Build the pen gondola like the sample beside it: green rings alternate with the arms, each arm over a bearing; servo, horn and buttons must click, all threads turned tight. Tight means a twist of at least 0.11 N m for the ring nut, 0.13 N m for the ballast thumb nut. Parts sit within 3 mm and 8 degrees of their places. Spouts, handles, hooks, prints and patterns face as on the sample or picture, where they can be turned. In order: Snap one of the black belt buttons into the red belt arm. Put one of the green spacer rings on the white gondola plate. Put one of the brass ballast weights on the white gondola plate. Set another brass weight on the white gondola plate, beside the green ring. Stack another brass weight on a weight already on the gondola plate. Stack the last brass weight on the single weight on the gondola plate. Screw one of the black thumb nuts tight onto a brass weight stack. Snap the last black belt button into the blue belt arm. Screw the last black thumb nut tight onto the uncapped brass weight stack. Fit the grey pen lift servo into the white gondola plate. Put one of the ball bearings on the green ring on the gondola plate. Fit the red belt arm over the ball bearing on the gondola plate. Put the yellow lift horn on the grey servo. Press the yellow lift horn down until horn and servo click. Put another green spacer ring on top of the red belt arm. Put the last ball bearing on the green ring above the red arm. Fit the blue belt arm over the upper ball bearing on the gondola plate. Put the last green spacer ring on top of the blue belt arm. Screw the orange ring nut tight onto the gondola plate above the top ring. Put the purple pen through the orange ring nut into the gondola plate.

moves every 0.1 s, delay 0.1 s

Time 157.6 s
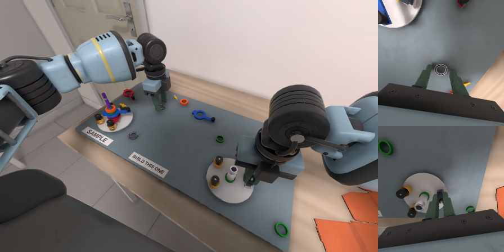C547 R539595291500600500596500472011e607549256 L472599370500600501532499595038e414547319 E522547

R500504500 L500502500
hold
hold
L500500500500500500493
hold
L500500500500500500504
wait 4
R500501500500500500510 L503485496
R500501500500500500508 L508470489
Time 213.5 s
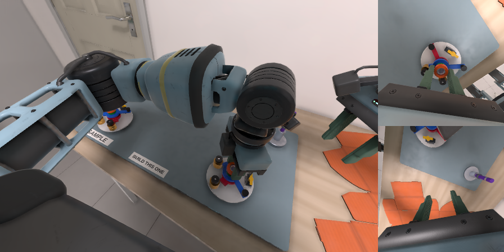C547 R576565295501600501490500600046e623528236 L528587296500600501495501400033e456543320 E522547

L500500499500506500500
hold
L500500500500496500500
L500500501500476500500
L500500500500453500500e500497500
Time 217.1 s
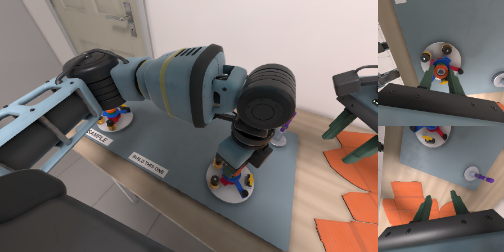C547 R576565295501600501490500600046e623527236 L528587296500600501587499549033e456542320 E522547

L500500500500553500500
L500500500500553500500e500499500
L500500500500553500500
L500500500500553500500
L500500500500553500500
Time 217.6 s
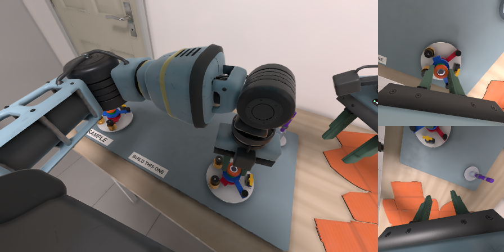C547 R576565295501600501490500600046e623527236 L528587296500600501589500454033e456542320 E522547

L499500500500553500500e500499500
L499500500500553500500
L500500500500553500500
L500500500500551500500
L500500501500540500500e500498500
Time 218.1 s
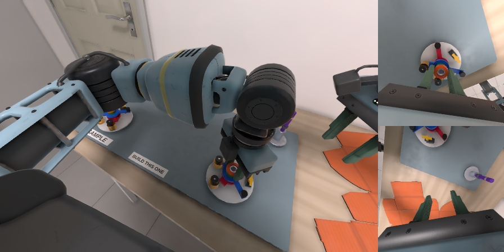C547 R576565295501600501490500600046e623527236 L528587295500600500511500401033e456543320 E522547

L500500501500527500510
L500500501500514500508
L500500500500506500500
hold
L500500499500496500500
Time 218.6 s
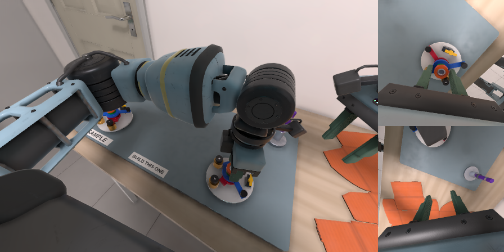C547 R576565295501600501490500600046e623527236 L528587296500600500485500401041e456543320 E522547

L500500500500475500500
L500500500500453500500
L500500500500443500500e500497500
L500500500500441500500
L500500500501440500500
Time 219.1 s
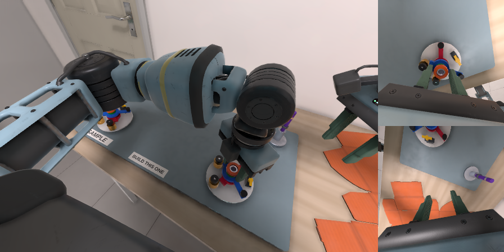C547 R576565295501600501490500600046e623527236 L528587295500600500560500420041e456542320 E522547

L500500500500440500500
L500500500500441500500e500498500
L500500500500440500500
L500500500500440500500
L500500500500441500500e500498500
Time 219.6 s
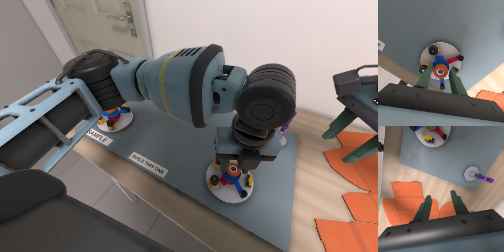C547 R576565295501600501490500600046e623527236 L528587295500600501598499519041e456542320 E522547

L500500500500441500500
L500500500500440500500
L500500500500440500500e500498500
L500500500500440500500
L500500500500441500500
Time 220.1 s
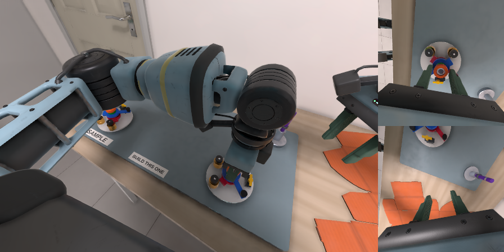C547 R576565295501600501490500600046e623527236 L528587295500600501526499596041e456541320 E522547

L500500500500443500500e500498500
L500500500500456500500
L500500500499472500481
L500500500499486500500
L500500500500494500500
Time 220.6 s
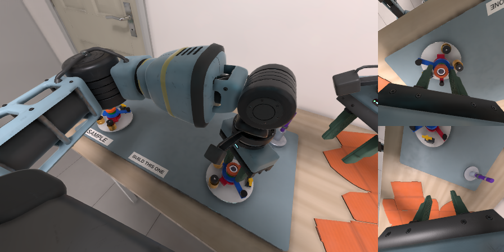C547 R576565295501600501490500600046e623527236 L528587296500600500459500591033e456541320 E522547

hold
hold
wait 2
L499500500500525500500
L499500500500550500500e500500500
L500500500500559500500
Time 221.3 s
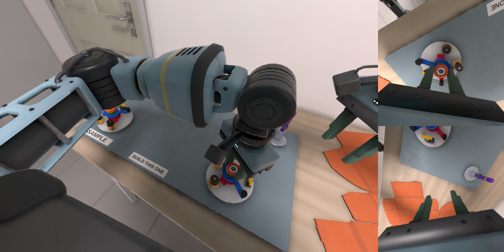C547 R576565295501600501490500600046e623528236 L528587295500600500481500598033e456541320 E522547

L500500500500559500500
L500500501500559500500e500500500
L500500501500559500500
L500500501500560500500
L500500500500560499500e499500500
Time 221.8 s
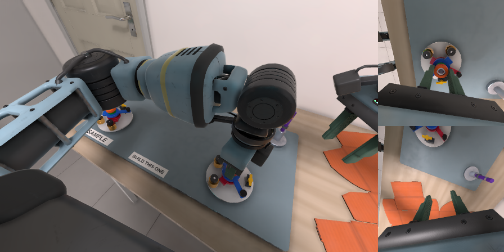C547 R576565295501600501490500600046e623527236 L528587296500600500579500561033e456542320 E522547

L500500500500560499500
L500500500500560500500
L501500500500560500500
L501500500500559500500e501499500
L501500500500559500500
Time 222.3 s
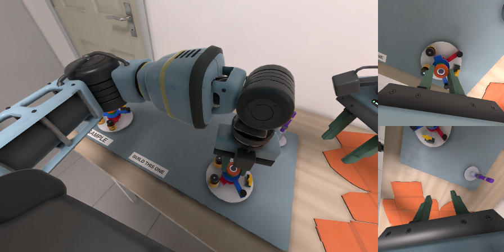C547 R576565295501600501490500600046e623528236 L528587295500600500590500455033e456543320 E522547

L500500500500560500500
L500500500500560500500e500500500
L500500500500557500500
L500500500500544500500
L500500500500528500510
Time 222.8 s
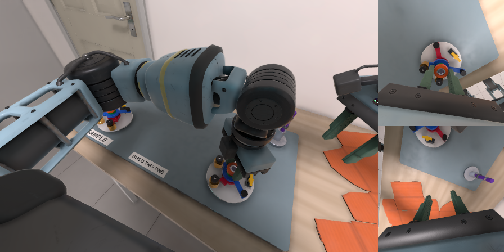C547 R576565295501600501490500600046e623527236 L528587295500600501504501400033e456543320 E522547

L500500500500514500508
L500500500500506500500
hold
L500500500500496500500
L500500500500477500500e500497500
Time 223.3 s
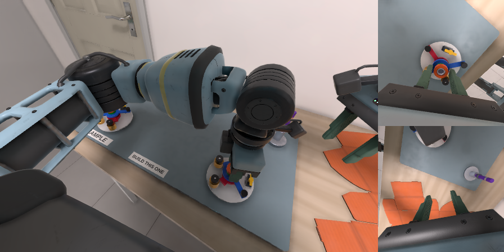C547 R576565295501600501490500600046e623527236 L528587295500600501485501401041e456543320 E522547

L500500500500456500500
L500500500500446500500
L500500500500444500500e500498500
L500500500500444500500
L500500500500444500500
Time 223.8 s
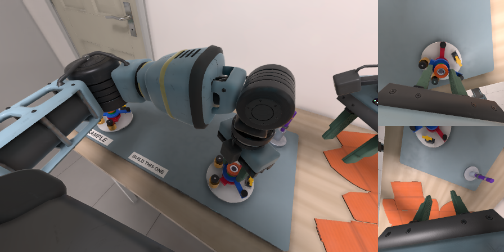C547 R576565295501600501490500600046e623527236 L528587295500600501565501424041e456542320 E522547

L500500500500443500500
L500500500500443500500e500497500
L500500500500444500500
L500500500500444500500
L500500500500444500500
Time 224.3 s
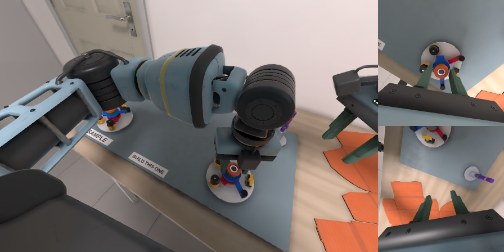C547 R576565295501600501490500600046e623527236 L528587295500600501598500518041e456542320 E522547

L500500500500444500500e500497500
L500500500500444500500
L500500500500444500500
L500500500500444500500
L500500500500444500500e500497500
